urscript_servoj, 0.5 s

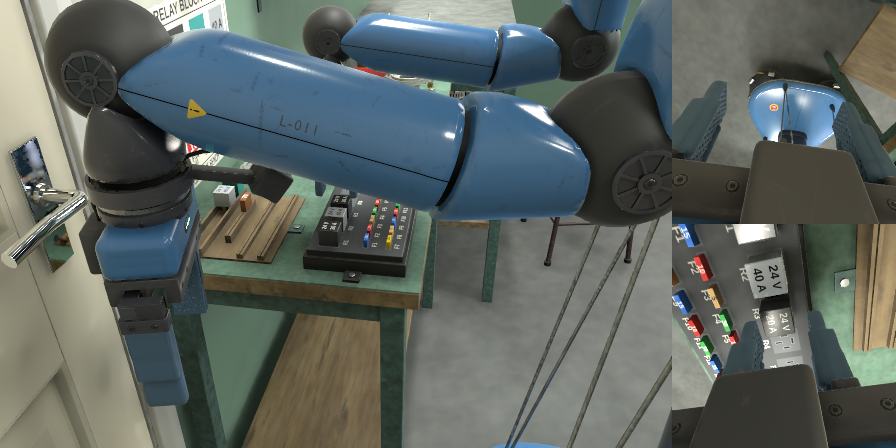R joints 8 -4 103 0 -100 -82, 411 -260 898, 0 0 -100, 97 -26 0, 41. L joints -5 21 87 0 -109 5, 558 171 988, 0 0 -100, 0 -100 0, 94. Torso joints 805. Base. Camera 438 538 1303, -2 -86 -51, -100 5 -4
servoj([0.1323, -0.0642, 1.8025, 0.0005, -1.7366, -1.4386]) # right
rq_move(144) # right
servoj([-0.0921, 0.3747, 1.5201, 0.0000, -1.8951, 0.0921]) # left
rq_move(0) # left
set_torso([0.805])
set_base([0.000, 0.000, 0.0000])

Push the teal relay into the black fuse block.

servoj([0.2461, 0.2002, 1.5349, 0.0004, -1.7341, -1.5525]) # right
servoj([-0.0917, 0.3729, 1.5242, 0.0001, -1.8966, 0.0918]) # left
set_base([0.000, 0.000, 0.0002])
